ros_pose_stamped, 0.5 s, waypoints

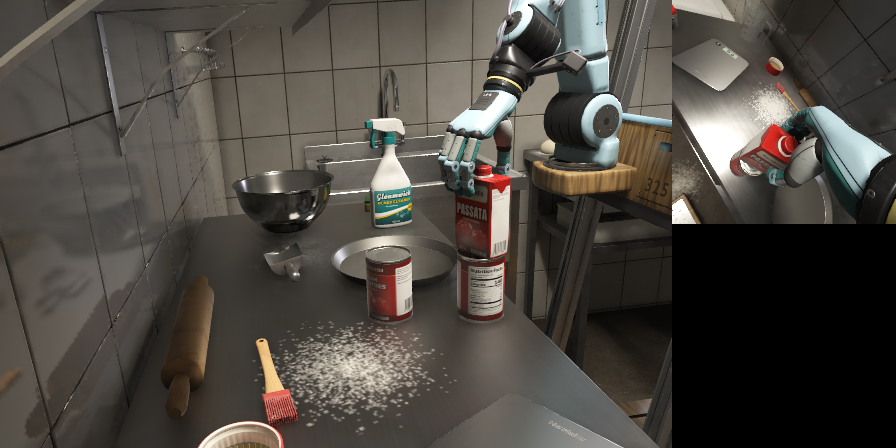R 563 271 1121, 0 0 -100, 89 46 0, 61, tips 15 8 124, 21 84 125, 4 85 125, -12 86 122, -27 80 109. Camera 874 1046 1322, -10 -95 -30, -99 12 -6
pose: {position: {x: 0.5626, y: 0.2708, z: 1.1210}, orientation: {x: 0.520, y: 0.854, z: 0.001, w: 0.000}}
gripper: {position: 0.0614}
thumb: {thumb_x: 0.0150, thumb_y: 0.0083, thumb_z: 0.1244}
index: {index_x: 0.0210, index_y: 0.0840, index_z: 0.1251}
middle: {middle_x: 0.0041, middle_y: 0.0853, middle_z: 0.1253}
ring: {ring_x: -0.0124, ring_y: 0.0860, ring_z: 0.1216}
little: {little_x: -0.0274, little_y: 0.0801, little_z: 0.1093}

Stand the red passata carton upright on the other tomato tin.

pose: {position: {x: 0.5628, y: 0.2709, z: 1.1126}, orientation: {x: 0.520, y: 0.854, z: 0.002, w: 0.001}}
gripper: {position: 0.0285}
thumb: {thumb_x: 0.0150, thumb_y: 0.0188, thumb_z: 0.1245}
index: {index_x: 0.0210, index_y: 0.0745, index_z: 0.1253}
middle: {middle_x: 0.0041, middle_y: 0.0754, middle_z: 0.1245}
ring: {ring_x: -0.0124, ring_y: 0.0708, ring_z: 0.1217}
little: {little_x: -0.0275, little_y: 0.0728, little_z: 0.1093}
